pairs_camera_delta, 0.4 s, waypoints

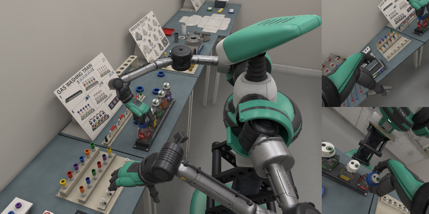R -82 70 1173, 2 79 61, 93 20 -29, 41, tips 15 19 124, 24 76 125, 6 75 125, -10 43 56, -22 42 51. L -63 227 702, 3 79 62, 86 29 -41, 96, tips 15 12 123, 21 -106 124, 4 -106 125, -13 -107 122, -28 -104 102. Base. Camera 908, -2 -79 -62

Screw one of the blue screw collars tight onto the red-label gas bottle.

R: position x=+2 y=-1 z=+2 rotation rx=+1.2 ry=+39.7 rz=+31.0 grip=-16 thumb thumb_x=+4 thumb_y=+32 thumb_z=-10 index index_x=-2 index_y=-17 index_z=-3 middle middle_x=+0 middle_y=-16 middle_z=-5 ring ring_x=+0 ring_y=-1 ring_z=+0 little little_x=+1 little_y=+0 little_z=+0 | L: position x=+0 y=-1 z=+1 rotation rx=-0.1 ry=-0.2 rz=-0.1 | base forward=+0 left=+0 turn_left=+0.0
